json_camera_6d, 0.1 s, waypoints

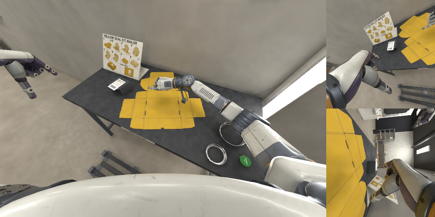R -35 -141 719, -41 -15 90, -91 14 -40, 72, tips 15 -12 123, 15 106 124, 6 44 75, -10 40 67, -21 39 59. L -416 -90 380, 0 59 81, 0 81 -59, 72, tips 15 12 123, 16 -105 124, 6 -44 74, -10 -40 67, -21 -39 59. Base. Head 0 54. Camera 646, 0 -59 -81
{"right": {"position": [-0.035, -0.141, 0.719], "rotation": [0.068, 0.979, 0.192, -0.908, 0.141, -0.395], "gripper": 0.072, "thumb": [0.015, -0.012, 0.123], "index": [0.015, 0.106, 0.124], "middle": [0.006, 0.044, 0.075], "ring": [-0.010, 0.040, 0.067], "little": [-0.021, 0.039, 0.059]}, "left": {"position": [-0.416, -0.090, 0.380], "rotation": [1.000, 0.001, -0.001, -0.002, 0.806, -0.592], "gripper": 0.072, "thumb": [0.015, 0.012, 0.123], "index": [0.016, -0.105, 0.124], "middle": [0.006, -0.044, 0.074], "ring": [-0.010, -0.040, 0.067], "little": [-0.021, -0.039, 0.059]}, "base": [0.000, 0.000, 0.000], "head": [0.001, 0.938]}

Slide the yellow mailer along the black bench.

{"right": {"position": [-0.037, -0.138, 0.726], "rotation": [0.089, 0.996, -0.028, -0.926, 0.072, -0.370], "gripper": 0.071, "thumb": [0.015, -0.012, 0.123], "index": [0.016, 0.106, 0.124], "middle": [0.006, 0.044, 0.075], "ring": [-0.010, 0.040, 0.067], "little": [-0.022, 0.038, 0.060]}, "left": {"position": [-0.417, -0.090, 0.380], "rotation": [1.000, 0.001, -0.001, -0.002, 0.806, -0.592], "gripper": 0.072, "thumb": [0.015, 0.012, 0.123], "index": [0.016, -0.106, 0.124], "middle": [0.006, -0.044, 0.074], "ring": [-0.010, -0.041, 0.066], "little": [-0.022, -0.038, 0.060]}, "base": [0.000, 0.000, 0.000], "head": [0.003, 0.937]}
